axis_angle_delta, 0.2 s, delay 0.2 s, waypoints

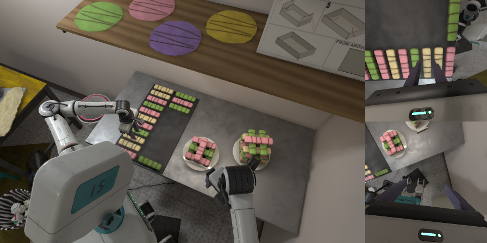R 383 -180 412, 0 0 -100, 0 -100 0, 128. L 314 401 81, 0 0 -100, -82 -57 0, 36. Base. Camera 212 -228 1175, 28 42 -86, 80 -60 -3

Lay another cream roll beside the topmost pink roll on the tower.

right position: -0.1 -0.1 0.0; rotation: -0.87 -0.50 -0.02 0.3
left position: -1.1 1.4 -0.9; rotation: -0.01 0.00 -1.00 4.7
base: 0.0 0.0 0.0
